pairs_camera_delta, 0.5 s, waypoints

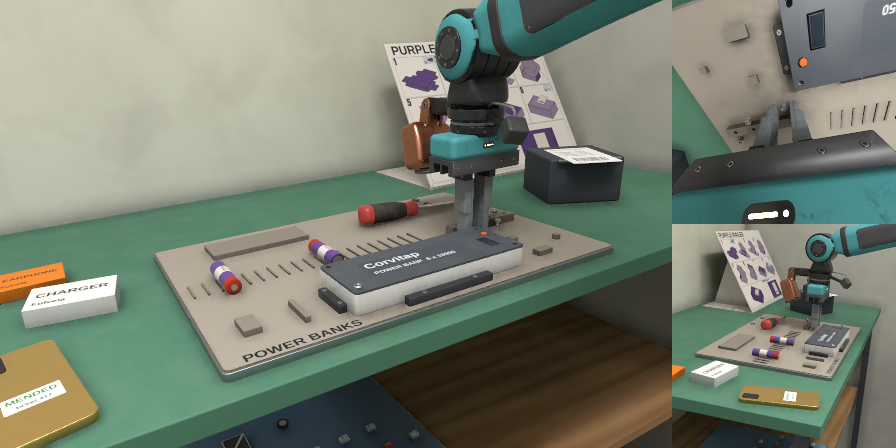R 183 -3 692, 5 95 31, -88 20 -44, 17. Camera 1106, -5 -95 -32

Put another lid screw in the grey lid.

position x=+0 y=+1 z=+1 grip=-15
